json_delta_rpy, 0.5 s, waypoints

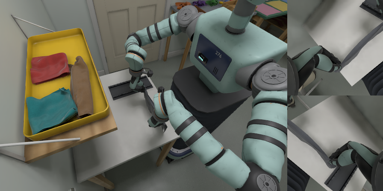R 383 -84 132, -58 7 -81, 81 4 -58, 0, tips 13 33 105, 19 42 106, 5 42 106. L 382 113 133, -59 -7 -81, -81 3 59, 0, tips 12 -31 105, 18 -42 105, 4 -41 105. Base. Camera 583 335 709, -26 -53 -80, -91 41 3

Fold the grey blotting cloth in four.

{"right": {"position": {"x": -0.1, "y": -0.3, "z": -0.4}, "rotation": {"roll": -0.2, "pitch": 0.3, "yaw": 0.0}, "thumb": {"thumb_x": 3.0, "thumb_y": 23.5, "thumb_z": -10.0}, "index": {"index_x": -3.7, "index_y": -15.3, "index_z": -7.4}, "middle": {"middle_x": -0.3, "middle_y": -8.5, "middle_z": -4.6}}, "left": {"position": {"x": -0.1, "y": 0.1, "z": 0.4}, "rotation": {"roll": -0.1, "pitch": 0.3, "yaw": 0.0}, "grip": 0.01, "thumb": {"thumb_x": 3.2, "thumb_y": -24.6, "thumb_z": -10.8}, "index": {"index_x": -2.7, "index_y": 15.8, "index_z": -8.0}, "middle": {"middle_x": 0.0, "middle_y": 6.6, "middle_z": -3.6}}, "base": {"forward": -0.2, "left": 0.0, "turn_left": 0.0}}
